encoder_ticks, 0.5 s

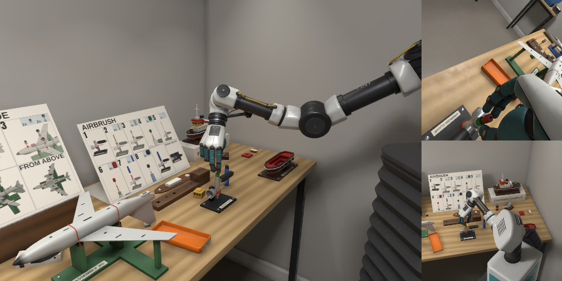R joints 48 21 59 52 -101 -75, 570 -315 140, 0 0 -100, 28 96 0, 16, tips 15 32 125, 24 63 125, 6 63 125, -10 40 64, -22 40 58. Torso joints 399. Base. Camera 641 625 538, -5 -95 -31, -100 5 0
2597,2286,2725,2639,895,1197,16,15,32,125,24,63,125,6,63,125,-10,40,64,-22,40,58,399,0,0,2048

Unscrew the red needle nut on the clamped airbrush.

2385,2266,3059,2415,1100,1817,17,15,31,124,24,63,125,7,63,125,-10,41,66,-21,39,60,399,0,0,2048
